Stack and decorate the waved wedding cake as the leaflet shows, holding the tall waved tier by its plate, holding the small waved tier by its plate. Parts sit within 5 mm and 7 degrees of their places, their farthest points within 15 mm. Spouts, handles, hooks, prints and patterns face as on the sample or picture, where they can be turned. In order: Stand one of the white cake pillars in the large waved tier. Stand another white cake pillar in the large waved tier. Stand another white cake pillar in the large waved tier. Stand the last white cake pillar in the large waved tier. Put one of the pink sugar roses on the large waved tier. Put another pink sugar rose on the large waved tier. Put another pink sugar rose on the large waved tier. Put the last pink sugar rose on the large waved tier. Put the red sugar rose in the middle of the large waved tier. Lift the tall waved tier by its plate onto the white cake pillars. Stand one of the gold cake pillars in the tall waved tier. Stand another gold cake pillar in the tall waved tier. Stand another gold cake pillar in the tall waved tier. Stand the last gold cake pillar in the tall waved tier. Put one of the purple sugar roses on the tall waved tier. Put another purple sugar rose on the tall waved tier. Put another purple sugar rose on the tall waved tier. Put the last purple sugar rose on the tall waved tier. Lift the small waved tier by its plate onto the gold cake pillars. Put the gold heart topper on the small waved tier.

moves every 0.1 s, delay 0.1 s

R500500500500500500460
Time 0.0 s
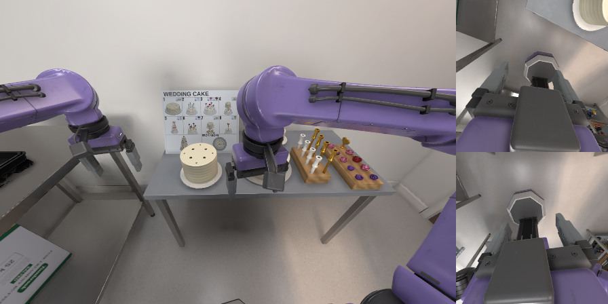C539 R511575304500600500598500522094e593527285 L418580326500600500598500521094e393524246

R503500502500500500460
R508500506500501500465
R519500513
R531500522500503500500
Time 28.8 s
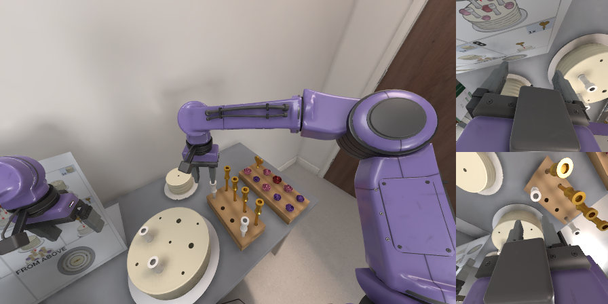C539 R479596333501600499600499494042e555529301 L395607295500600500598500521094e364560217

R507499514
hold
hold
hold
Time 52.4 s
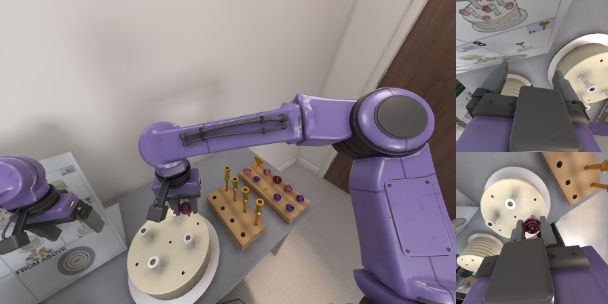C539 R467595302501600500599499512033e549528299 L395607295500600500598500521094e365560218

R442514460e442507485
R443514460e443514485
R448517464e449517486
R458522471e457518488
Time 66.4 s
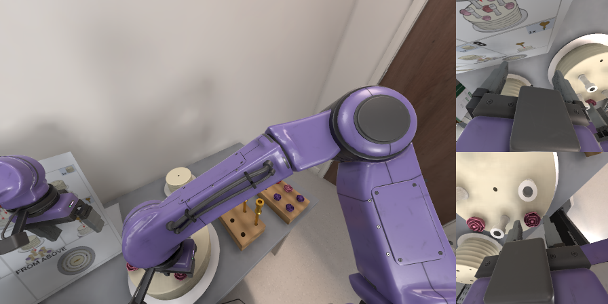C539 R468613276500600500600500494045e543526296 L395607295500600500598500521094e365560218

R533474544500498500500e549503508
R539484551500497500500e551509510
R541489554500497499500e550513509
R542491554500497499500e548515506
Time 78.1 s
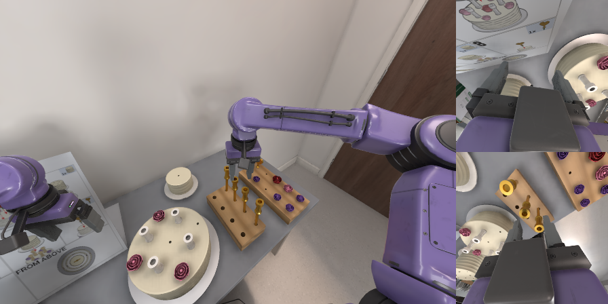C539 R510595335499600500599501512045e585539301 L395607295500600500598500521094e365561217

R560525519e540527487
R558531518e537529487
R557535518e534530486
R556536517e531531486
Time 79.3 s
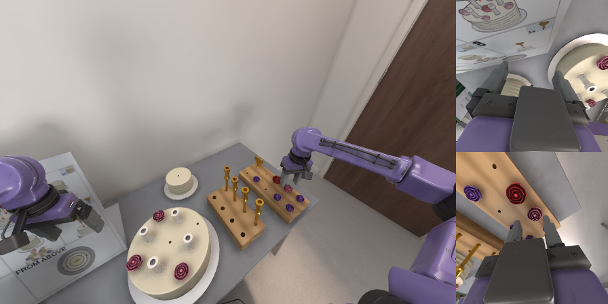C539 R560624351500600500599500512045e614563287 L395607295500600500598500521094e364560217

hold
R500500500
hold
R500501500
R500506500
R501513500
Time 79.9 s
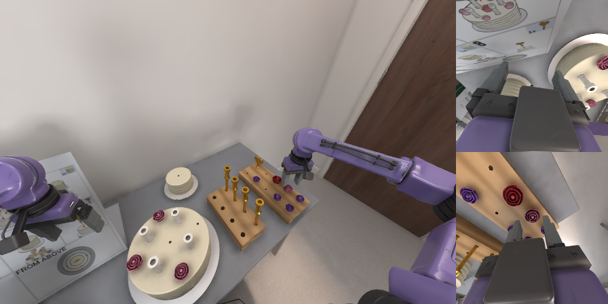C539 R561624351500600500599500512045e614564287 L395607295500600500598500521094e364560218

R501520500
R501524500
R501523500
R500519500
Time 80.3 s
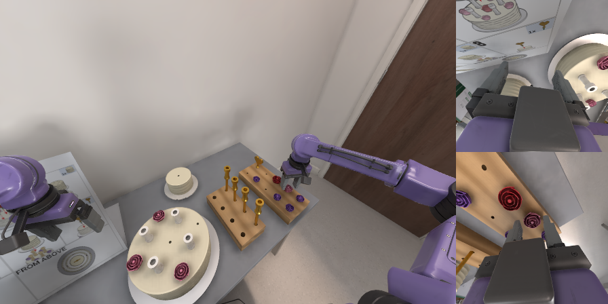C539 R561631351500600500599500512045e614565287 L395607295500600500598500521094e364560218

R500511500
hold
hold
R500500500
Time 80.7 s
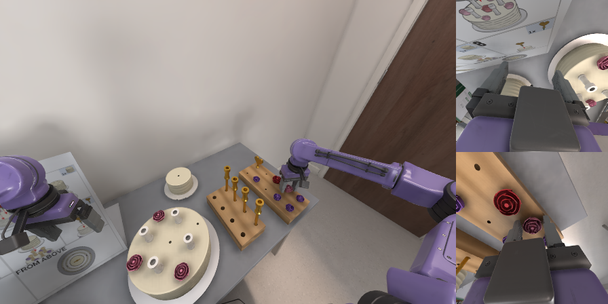C539 R561635351500600500599500512045e614566288 L395607295500600500598500521094e364560217

R500500500500500500486
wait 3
R500500500500500500497
hold
R500496500
R500490500e501502499
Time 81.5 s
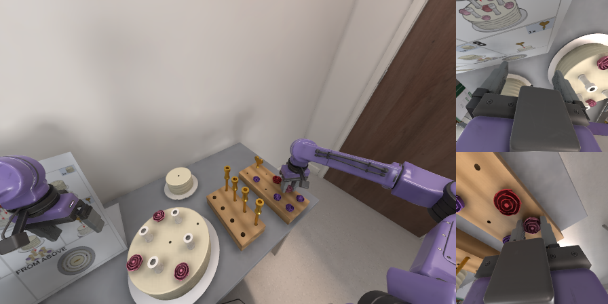C539 R561635351500600500599500512034e614566288 L395607295500600500598500521094e364560218

R500477500
R499463499
R491452496
R478449489
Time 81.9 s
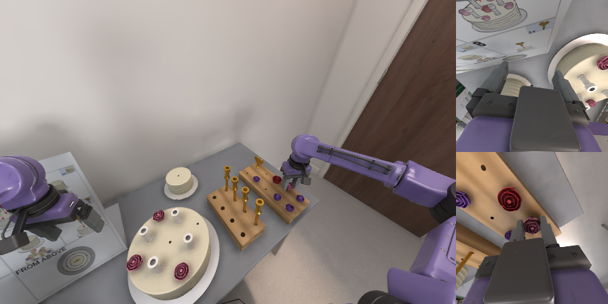C539 R561629351500600500599500512034e615565287 L395607295500600500598500521094e364560217

R465451483
R456456478
R451459476e483475511
R450461475e479473512
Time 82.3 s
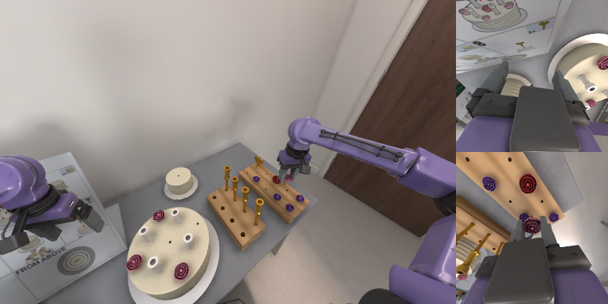C539 R551612347500600500599500512034e612558288 L395607295500600500598500521094e364560218

R449461475e476472512
R449461476e473468511
R449461475e470467509
R449462475e468467508
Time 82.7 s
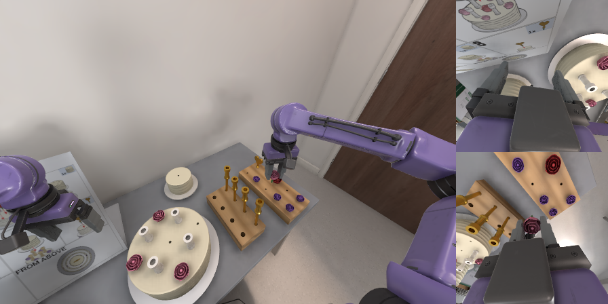C539 R534598338501600500599499512034e604548292 L395606295500600500598500521094e364560218

R447468474e465469507
R444477473e462472508
R441492472e460477510
R441508472e459484513
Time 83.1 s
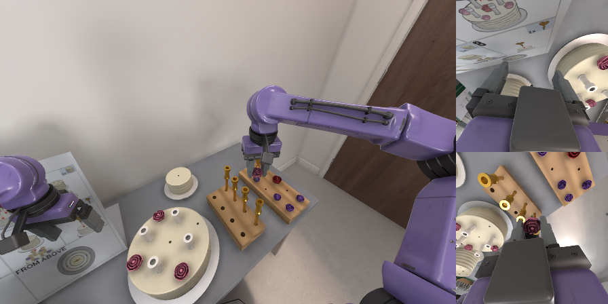C539 R516587329501600500599499512034e592537295 L395606295500600500598500521094e364560218

R442521472e458490515
R445529473e457496516
R446532474e455499515
R446534474e452501514
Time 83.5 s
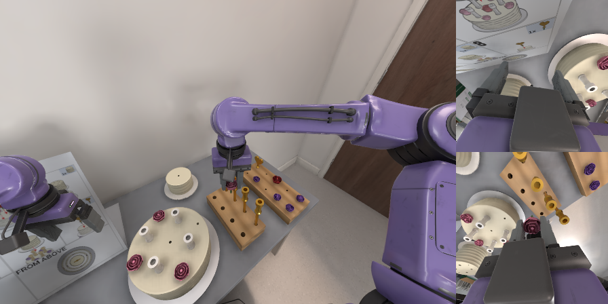C539 R497591320501600500599499512034e577533300 L395607295500600500598500521094e365560218

R447534475e451503512
R450533476e452505510
R461529481e461507508
R475524488e475508507
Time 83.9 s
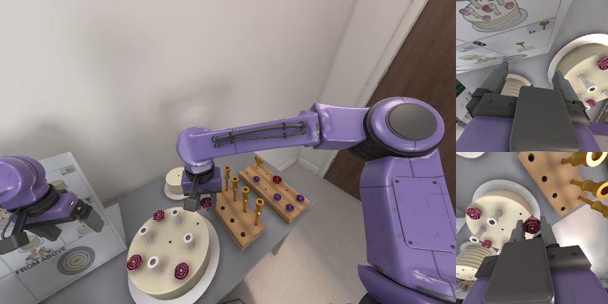C539 R481601312501600500599499512034e560533304 L395606295500600500598500521094e365560218

R488518495
hold
hold
hold
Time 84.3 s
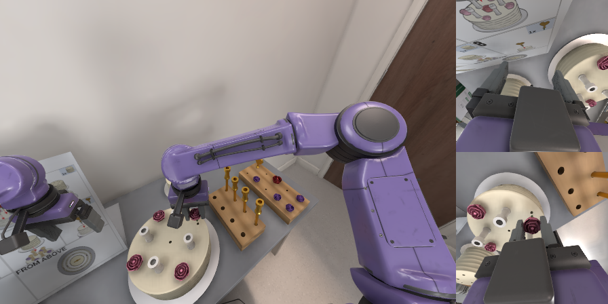C539 R472610308501600500599499512034e553535306 L395607295500600500598500521094e365560217

hold
R500503500
R500507499
R500512499
R501515500
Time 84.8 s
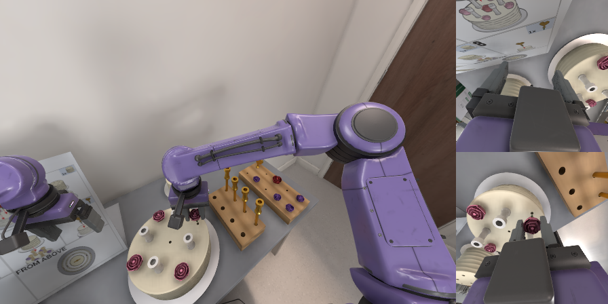C539 R472611308500600500599500512034e553536306 L395607295500600500598500521094e365560218

R501516500
R501516500
R500516500
R500516500e498508505
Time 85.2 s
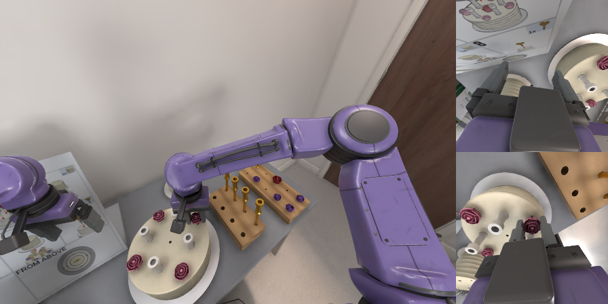C539 R472615308500600500599500512034e553537307 L395607295500600500598500521094e365560218

R500514500e498508505
R500512500e499507504
hold
R500504500
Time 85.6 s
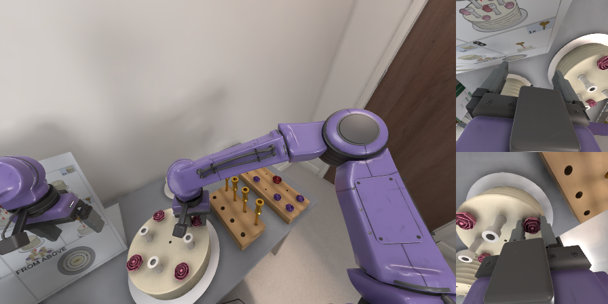C539 R472620308500600500599500512034e552539308 L395607295500600500598500521094e365560218

hold
hold
R500501500500500500511
R500500500
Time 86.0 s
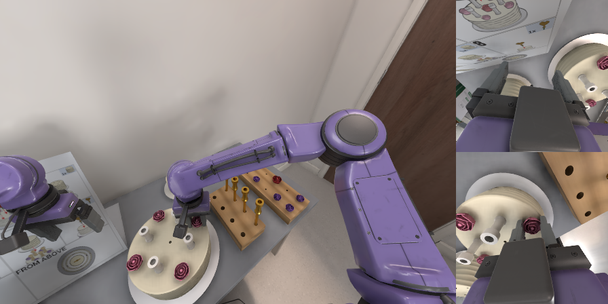C539 R472621308500600500599500512036e552540308 L395607295500600500598500521094e364560218

hold
R500498500
R500493500
R501485500
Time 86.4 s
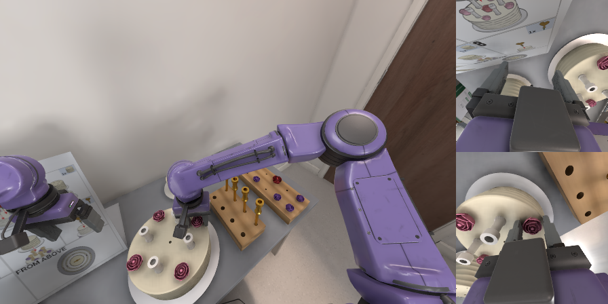C539 R472621308500600500599500512045e552540308 L395607295500600500598500521094e365560218

R505471503e511489494
R512460508e519487492
R525458517e531488492
R537461525500500500506e541492492
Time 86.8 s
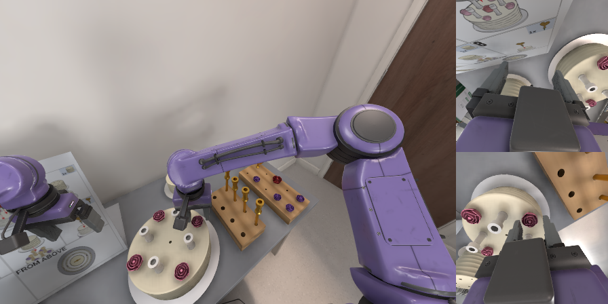C539 R474613309500600500599500512045e555537307 L395607295500600500598500521094e365560218

R546466532e546496492
R550470535e547500491
R553474536e546503490
R554479537e544507490
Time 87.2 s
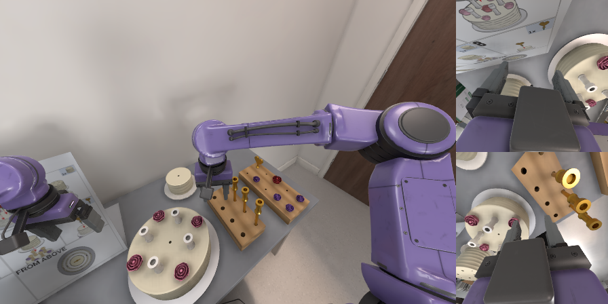C539 R489600320499600500599501512051e569535304 L395607295500600500598500521094e364561217

R556486538e541511491
R556494539e539515492
R556504538e536518493
R556512538e533521494
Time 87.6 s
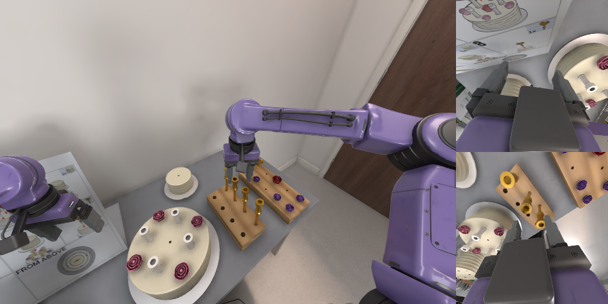C539 R508595333499600500599501512051e584538301 L395607295500600500598500521094e364561218

R554522537e530523495
R552529535e527526497
R549535533e524527497
R548538532e521528498
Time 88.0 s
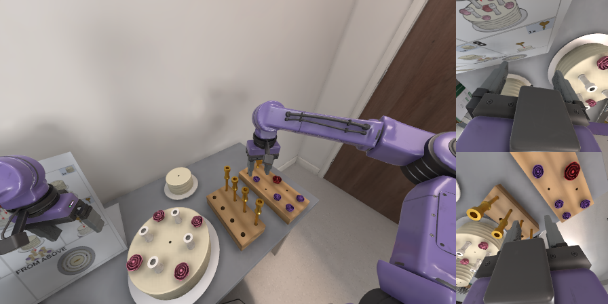C539 R526602345500600500599500512051e595546299 L395607295500600500598500521094e364561218

R547539532e519527497
R546538532e515525498
R544536530
R540533528
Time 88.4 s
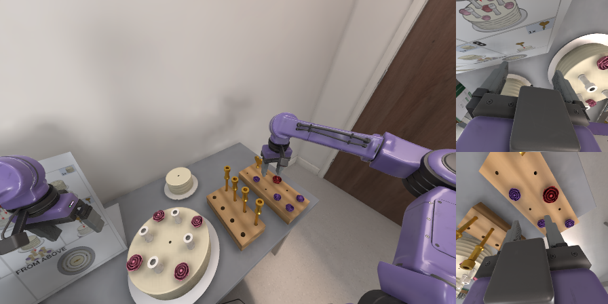C539 R542615356500600500599500512051e602555298 L395607295500600500598500521094e364560218

R531527521
R521519514
R510510507
R504504503
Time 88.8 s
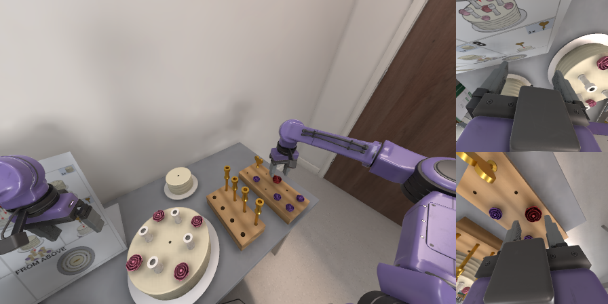C539 R552624363500600500599500512051e604560298 L395606295500600500598500521094e364560217

hold
R500500500
hold
R500501500
R500506500
R500512500
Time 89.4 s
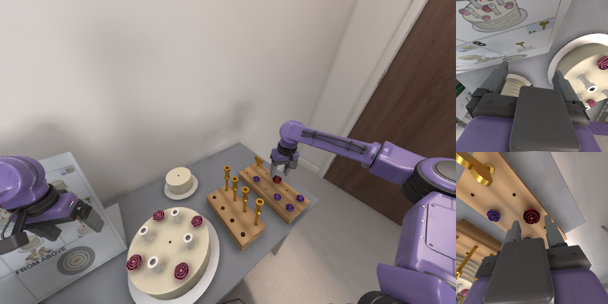C539 R553624363500600500599500512051e604560298 L395606295500600500598500521094e365560218

R499520499
R499524499
R500523499
R500518500e501508501
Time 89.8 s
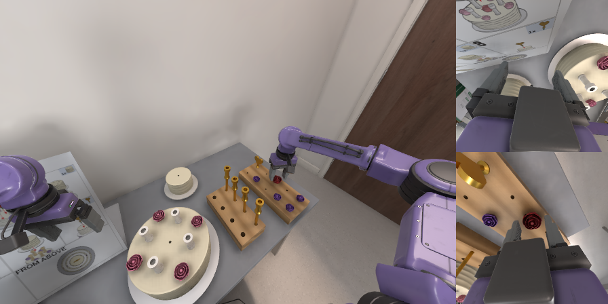C539 R552631363500600500599500512051e604562298 L395606295500600500598500521094e365560218

R500510500e501507501
R500505500
hold
hold
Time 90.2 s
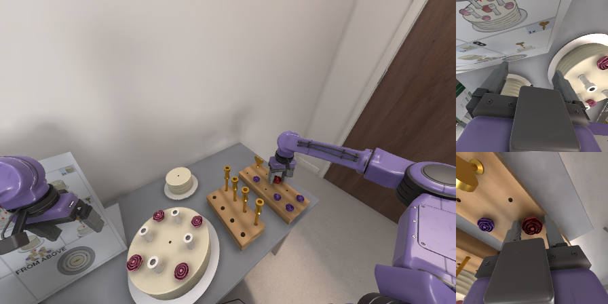C539 R552635363500600500599500512051e604564299 L395607295500600500598500521094e364560218

hold
R500500500500500500484
hold
hold
hold
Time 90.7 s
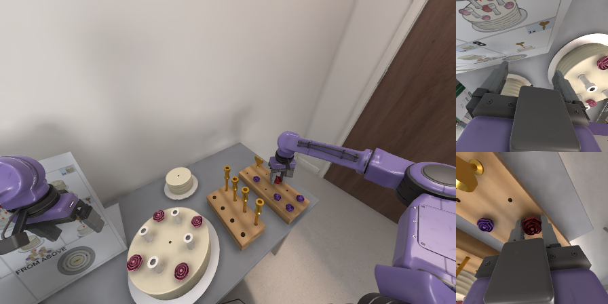C539 R552635363500600500599500512037e604564299 L395607295500600500598500521094e365560218

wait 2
R500496500
R500490500
R499478500
R499463499
R492453494
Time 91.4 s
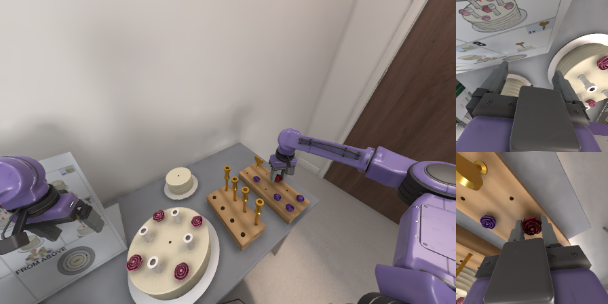C539 R552631363500600500599500512037e604563298 L395607295500600500598500521094e364560217

R480450486
R468453477e493480499
R459457472e490480501
R455461469e487479502
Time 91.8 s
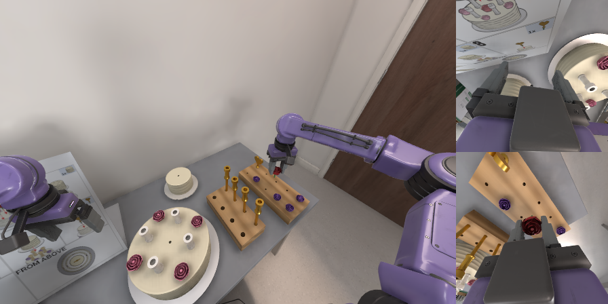C539 R545614358500600500599500512037e603556297 L395607295500600500598500521094e364560218

R453463467e484476503
R453464467e481474503
R453464467e479473502
R453465467e476473502
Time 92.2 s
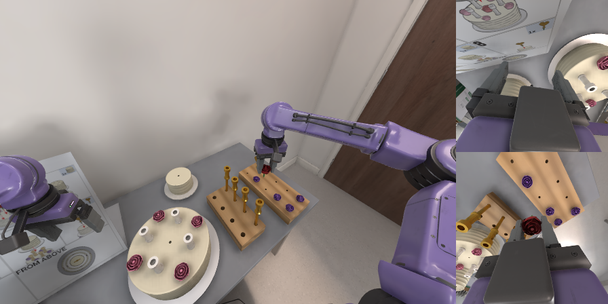C539 R530601347500600501599500512037e598549298 L395607295500600500598500521094e365560218

R452466466
R450471465
R448478463e468475502
R446489462e465480504
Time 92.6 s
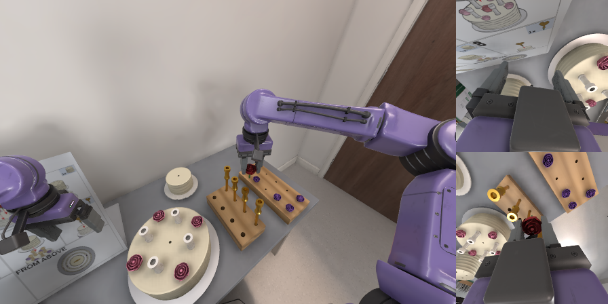C539 R515591337500600500599500512037e589539298 L395607295500600500598500521094e365560218

R446499462e464484505
R446508462e461487506
R446513462e459490506
R446516462e456492506
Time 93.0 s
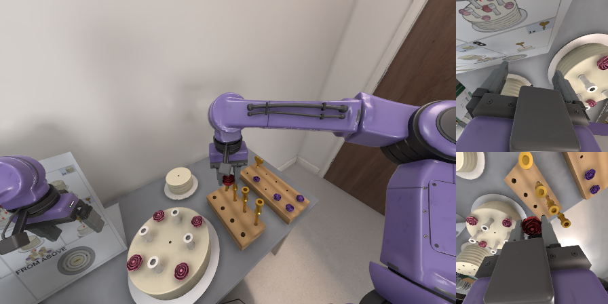C539 R495590323501600500599499512037e577532300 L395607295500600500598500521094e365560218

R446517463e454494504
R446517463e451495502
R446517463e449497500
R446517462e447499498
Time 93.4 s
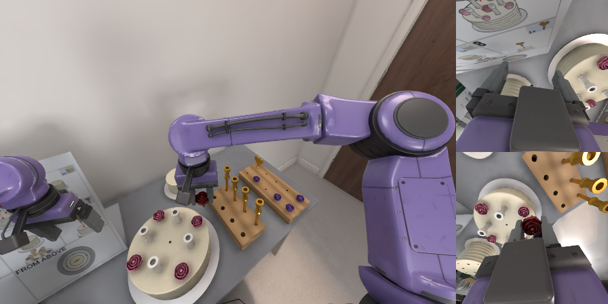C539 R476595310501600500599499512037e561530301 L395607295500600500598500521094e365560218

R446517462e446501495
R451519466e451504494
R460523473e459508496
R473526483
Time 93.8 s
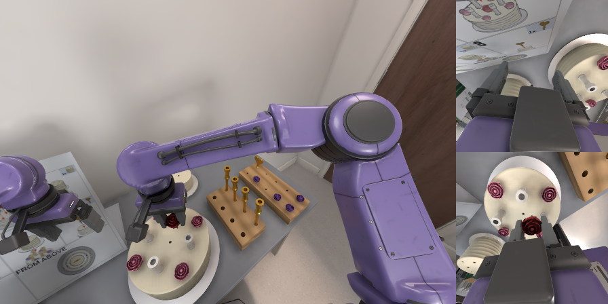C539 R459602298501600500599499512037e542529300 L395607295500600500598500521094e365560218

R486524492
R495518498
R499510500
hold
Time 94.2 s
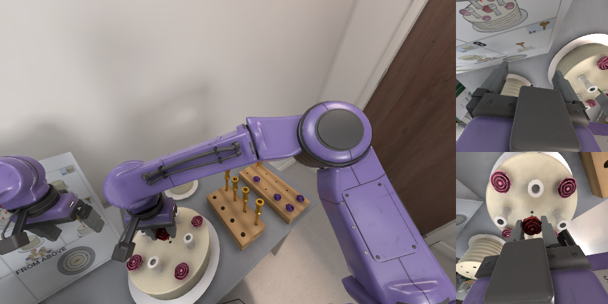C539 R454609294501600500599499512037e534532299 L395607295500600500598500521094e365560218

hold
hold
R501503500
R501507499
R501512499
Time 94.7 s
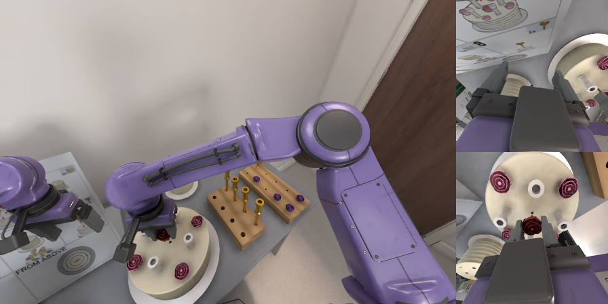C539 R453610294500600500599500512037e534533300 L395607295500600500598500521094e365560218

R500514500
R500516500e498507505
R500516500e498508505
R501516500
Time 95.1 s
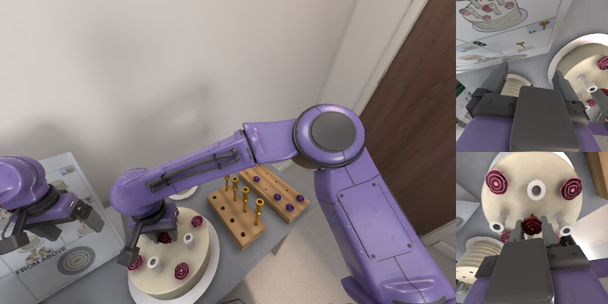C539 R454614294500600500599500512037e533534300 L395607295500600500598500521094e365560218

R501516500
R500514500
R500512500
hold
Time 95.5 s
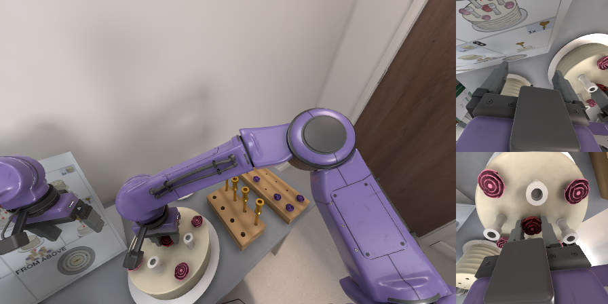C539 R454619294500600500599500512037e532536302 L395607295500600500598500521094e365560218

R500504500
hold
hold
R500501500500500500512 L500493500
R500500500 L500483500e500499502
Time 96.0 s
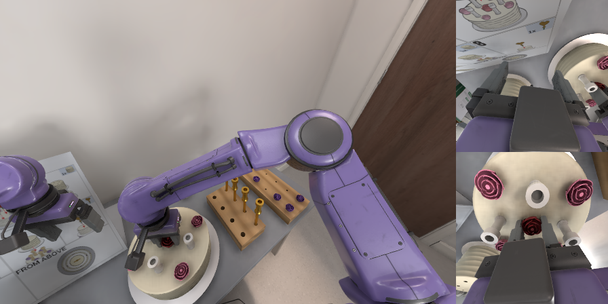C539 R454621294500600500599500512037e532537302 L395606295500600500598500521094e364560218

L500467500e501495504
R500498500 L501456500e502492507
R500494500 L501458500e503488506
R500487500 L501467500e503489505
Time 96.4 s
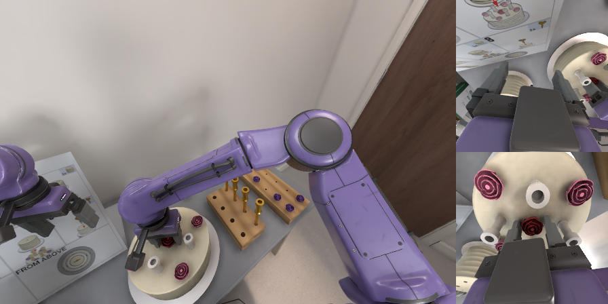C539 R454621294500600500599500512049e532537302 L395598295500600500598500521094e365559219

R500475500 L500481500
R500463500e509488494
R500451500e511484492
R501444500e511482490
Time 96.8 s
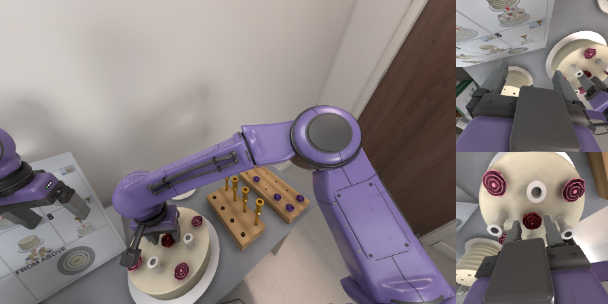C539 R454614294500600500599500512049e534534300 L395589295500600500598500521094e366556220

R500444500e509482488
R501450499e507484488
R500462499
R500474500
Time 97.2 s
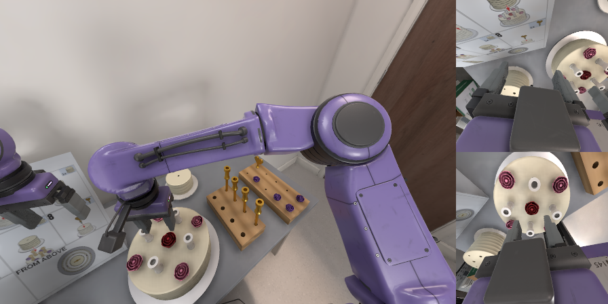C539 R454596294500600500599500512049e537528297 L395589295500600500598500521094e366556220

R500487500
hold
hold
R500500500
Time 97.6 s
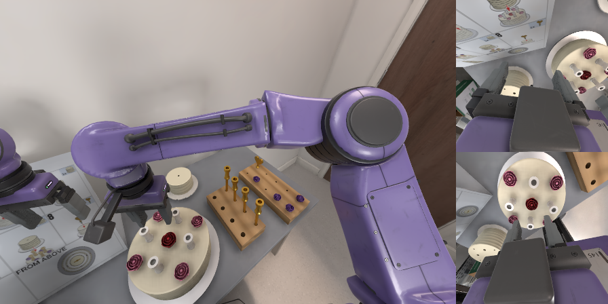C539 R454589294500600500599500512049e537526295 L395589295500600500598500521094e366556220

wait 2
B499500504
B499500512
B498500523
L499500499 B496500532
